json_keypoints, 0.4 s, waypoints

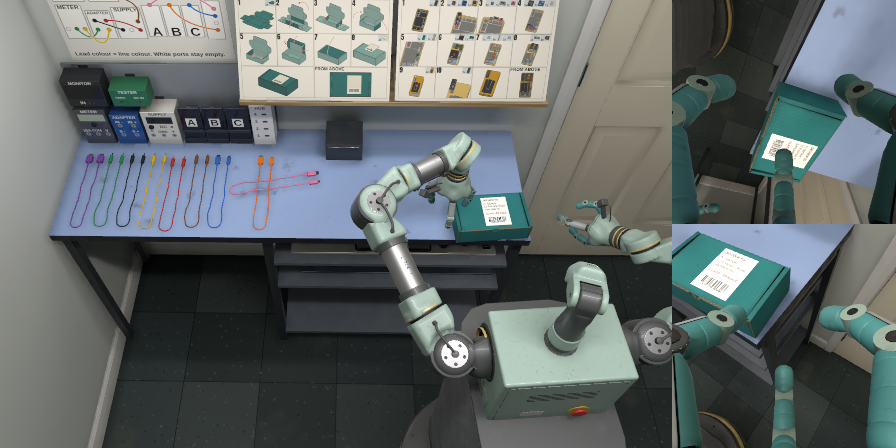R 488 -222 949, 76 42 -50, 21 -88 -43, 65, tips 0 -42 147, 35 20 146, -35 20 147. L 517 126 991, 1 0 -100, 65 76 0, 86, tips 0 52 147, 44 -25 147, -44 -25 147. Base. Camera -507 485 2421, 57 -3 -82, -6 -100 -1
{"right": {"points": [397.4, -272.7, 1008.6, 479.6, -184.6, 967.3, 497.1, -259.3, 930.5], "thumb": [0.0, -41.6, 146.7], "index": [34.6, 20.0, 146.5], "middle": [-34.7, 20.2, 147.0]}, "left": {"points": [516.3, 126.4, 1111.1, 551.3, 166.9, 991.4, 482.8, 85.8, 990.9], "thumb": [0.0, 52.2, 146.9], "index": [43.9, -25.3, 147.4], "middle": [-43.6, -25.4, 146.8]}, "base": [0.0, 0.0, 0.000]}

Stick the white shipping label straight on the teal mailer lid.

{"right": {"points": [390.3, -289.6, 1015.1, 471.0, -194.1, 977.3, 491.4, -285.0, 932.5], "thumb": [0.0, -49.7, 146.6], "index": [43.2, 25.0, 146.3], "middle": [-43.3, 25.2, 146.8]}, "left": {"points": [468.8, 195.8, 1109.1, 510.0, 242.8, 989.2, 428.7, 148.3, 989.1], "thumb": [0.0, 60.2, 146.7], "index": [52.7, -30.5, 146.2], "middle": [-52.4, -30.5, 146.6]}, "base": [-0.2, -0.7, 0.000]}
